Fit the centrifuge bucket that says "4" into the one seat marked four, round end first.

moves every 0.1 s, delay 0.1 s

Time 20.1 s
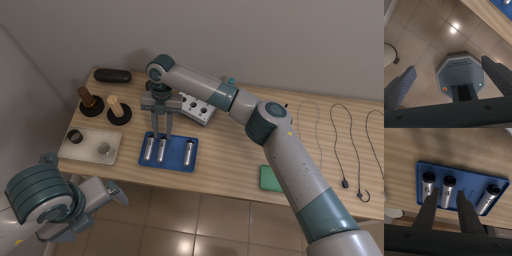C563 R471711346495590457599501489034e547652328 L442662271500600500581500559128e384612212

R500507496
R501512497
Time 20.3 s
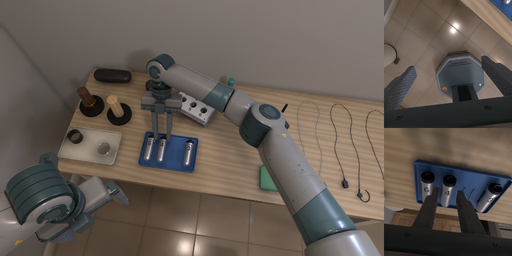C563 R471712345495588452599500489034e545652328 L442662271500600500581500559128e384612212

R501518498
R501521499
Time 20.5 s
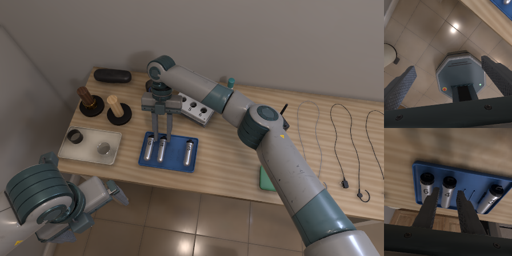C563 R471715345495587452599500489034e544654327 L442662271500600500581500559128e384612212

R500518499
R500513499
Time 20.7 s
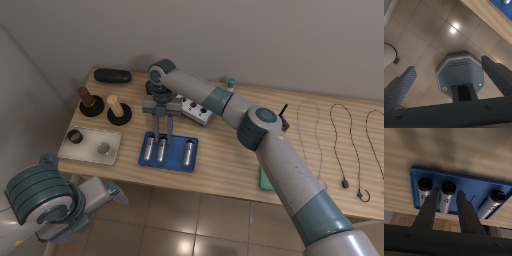C563 R471719345495587452599500489034e544655326 L442662271500600500581500559128e384612212

hold
hold
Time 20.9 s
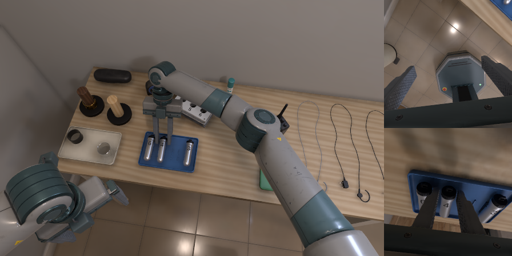C563 R471720345495587452599500489034e543656326 L442662271500600500581500559128e384612212

hold
R501499499500500500466
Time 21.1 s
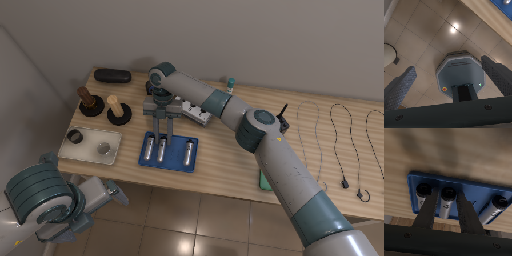C563 R471720345495588452599500489034e543656326 L442662271500600500581500559128e384612212

hold
hold
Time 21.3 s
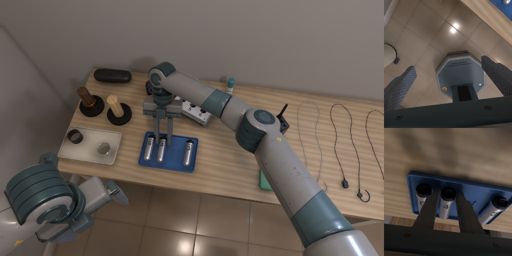C563 R471720345495587452599500489028e543656326 L442662271500600500581500559128e384612212

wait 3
R500492498
R500485498501500500500
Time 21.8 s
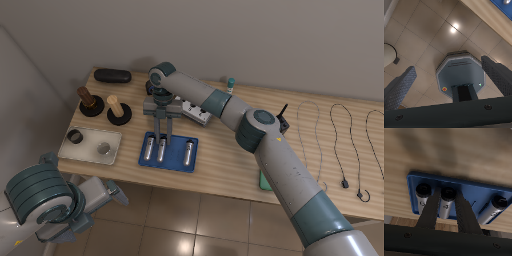C563 R471720345495587452599500489028e543656326 L442662271500600500581500559128e384612212

R500477500506499500500
R501472502511498501500
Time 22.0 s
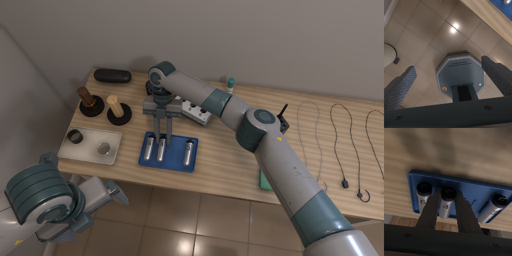C563 R471718345495588453599500489028e545655327 L442662271500600500581500559128e384612212

R502467506517497502500e521482510
R502464510520496502500e521477510
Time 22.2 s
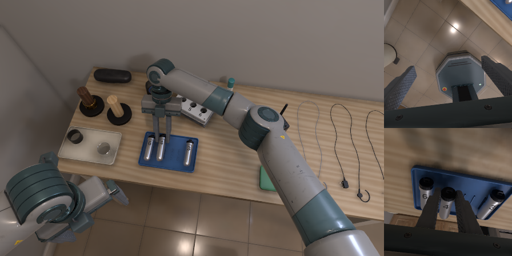C563 R471713346495591459600501491028e549652329 L442662271500600500581500559128e384612212

R504463516522495502500
R506464520522495502500
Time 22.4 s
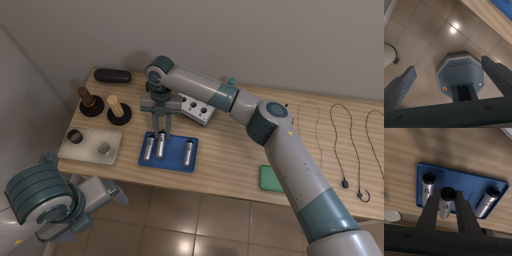C563 R472707348495596472600504493028e553648330 L442662271500600500581500559128e384612212

R508467524523495502500
R509469527523495502500
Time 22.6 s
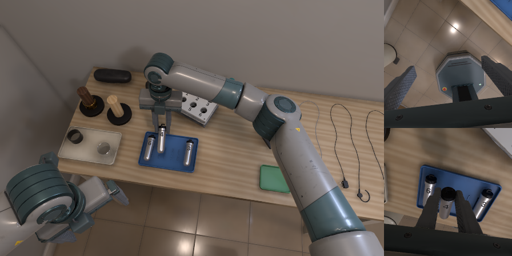C563 R472701352494599485600506497028e557644332 L442662271500600500581500559128e384612212

R511471530523495502500
R512473531523495502500
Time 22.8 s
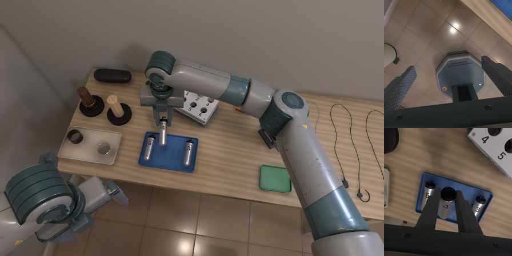C563 R474696357493600498600507501028e560641333 L442662271500600500581500559128e384612212

R513476533524496502500
R514478533524496502500
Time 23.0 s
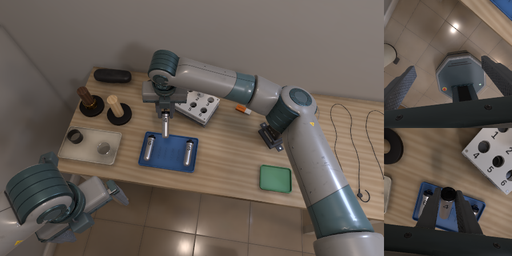C563 R476692363491599512600508505028e564639333 L442662271500600500581500559128e384612212

R514480533524495502500
R515482532524495502500
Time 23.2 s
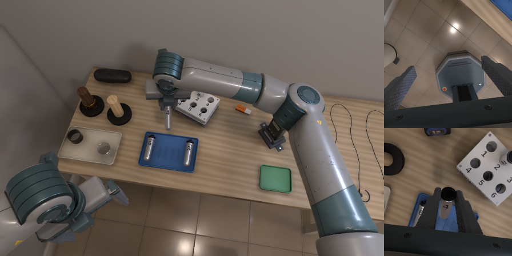C563 R478689369490596526599508508028e569638334 L442662271500600500581500559128e384612212

R515486530524495502500e525497500
R514488528524495502500e526500499
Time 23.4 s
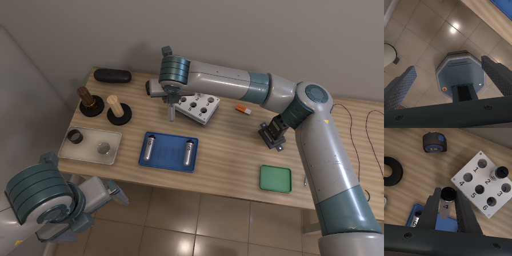C563 R481686375487591539599508513028e574637334 L442662271500600500581500559128e384612212

R513492526524495502500e526504498
R513494523523495502500e525508497
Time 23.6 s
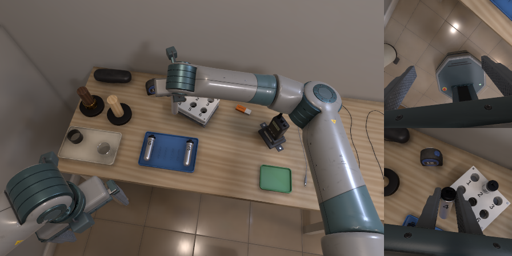C563 R483684380485584551598507517028e578637334 L442662271500600500581500559128e384612212

R512497518523495502500e524512496
R511499514523495502500e520512496
